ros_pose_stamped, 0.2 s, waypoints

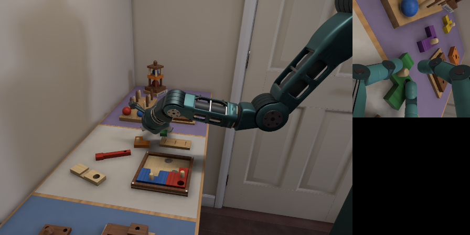R 513 304 42, 71 -45 -54, -23 -88 42, 30, tips 0 -23 152, 17 10 151, -24 14 153. Base. Camera -198 695 477, 74 -49 -45, -54 -84 4
pose: {position: {x: 0.5128, y: 0.3036, z: 0.0418}, orientation: {x: 0.878, y: -0.016, z: 0.411, w: 0.247}}
gripper: {position: 0.0303}
thumb: {thumb_x: 0.0000, thumb_y: -0.0231, thumb_z: 0.1525}
index: {index_x: 0.0167, index_y: 0.0097, index_z: 0.1507}
middle: {middle_x: -0.0241, middle_y: 0.0139, middle_z: 0.1531}
base: {forward: 0.0000, left: 0.0000, turn_left: 0.000}

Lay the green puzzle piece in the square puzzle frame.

pose: {position: {x: 0.5127, y: 0.3025, z: 0.0526}, orientation: {x: 0.880, y: 0.026, z: 0.418, w: 0.224}}
gripper: {position: 0.0333}
thumb: {thumb_x: 0.0000, thumb_y: -0.0236, thumb_z: 0.1524}
index: {index_x: 0.0199, index_y: 0.0118, index_z: 0.1513}
middle: {middle_x: -0.0221, middle_y: 0.0129, middle_z: 0.1531}
